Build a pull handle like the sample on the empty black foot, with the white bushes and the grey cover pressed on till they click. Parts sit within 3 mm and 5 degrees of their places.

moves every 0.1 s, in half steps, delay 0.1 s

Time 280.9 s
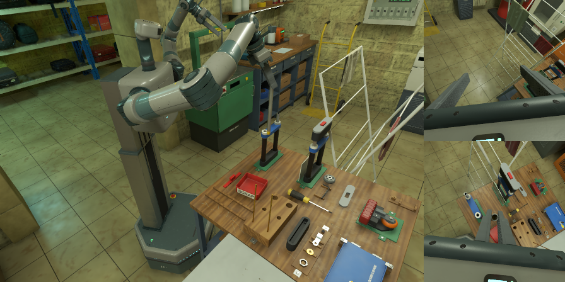C534 R560601497543590508519500402015e490569422 L512575655575566498527466410128e418589700

R496534588e535500555
R496564553e526520525
R497568523502498501500
R497546507
R496526500
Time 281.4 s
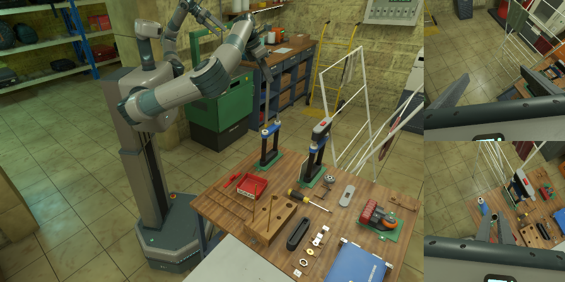C534 R560605514544589509522499402015e496568432 L513575655575566497527466410128e418588700

hold
hold
hold
hold
hold
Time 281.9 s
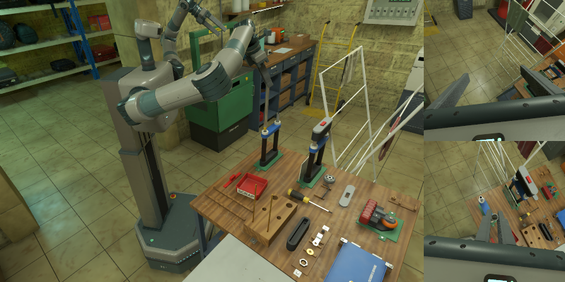C534 R559608514543590510522500402015e497569432 L512575655575566497527466410128e418589700

hold
R495496496
R496496494
hold
hold
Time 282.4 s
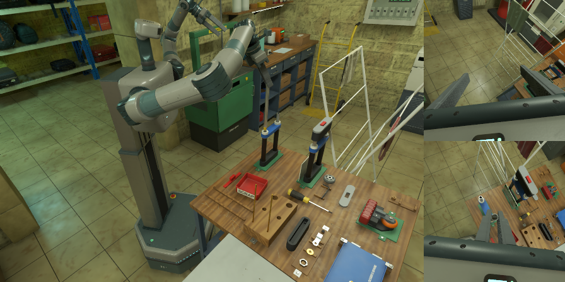C534 R559608514543590510522500402015e497570432 L512575655575566497527466410128e418589700

hold
hold
R496500498
R496504498
R496508498
R497510497
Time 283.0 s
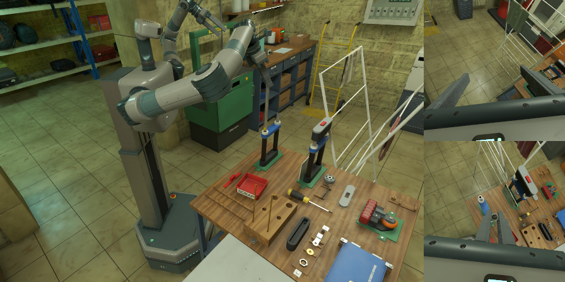C534 R559609513543590510522500402015e497570432 L512575655575566497527466410128e418589700

R497510497
R497510497
R496510498
R496510498
R496510498
